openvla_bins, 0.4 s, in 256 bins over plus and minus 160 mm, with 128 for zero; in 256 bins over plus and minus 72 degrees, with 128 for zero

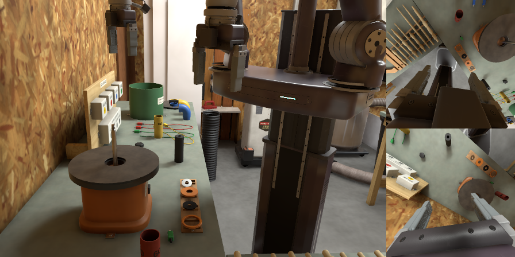R -228 -251 954, -3 94 33, 74 24 -63, 94. L 53 -104 666, -3 94 33, -74 -24 63, 94. Base. Camera 541, 3 -95 -32

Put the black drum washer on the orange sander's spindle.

130 127 129 128 128 128 255 130 127 129 128 128 128 255 127 128 128
